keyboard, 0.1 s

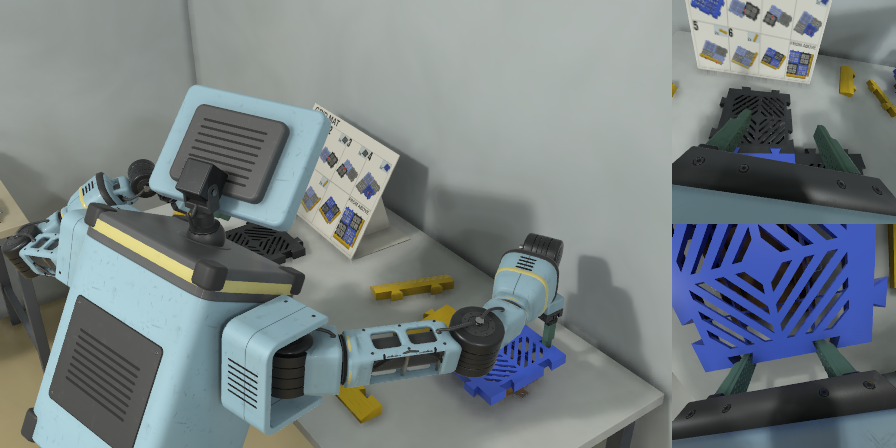R 392 1113 1393, -1 100 1, -54 -1 84, 78. L -312 992 1762, 76 57 33, 40 0 -92, 88. Base. Camera 1978, -1 51 86, 100 3 0

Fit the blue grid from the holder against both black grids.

R> a8 r4 w4 e1 x18
